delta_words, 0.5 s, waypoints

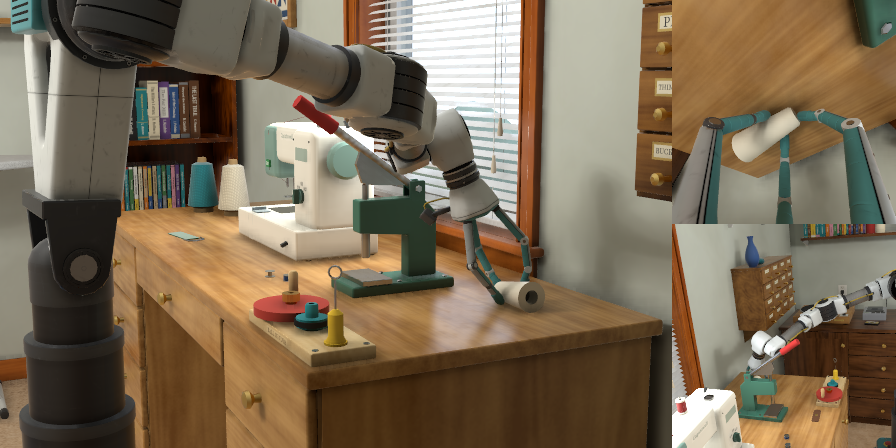R 296 372 1546, 39 92 1, 63 -27 73, 42, tips 0 -31 202, 25 15 200, -18 12 203. Base. Camera 395, 0 16 99, 100 1 0

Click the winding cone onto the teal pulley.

R left 43 up 51 near 14 tipaway 10 ccw 1 tipleft 4 close 15t500507499i494499499m510490497 B500500500
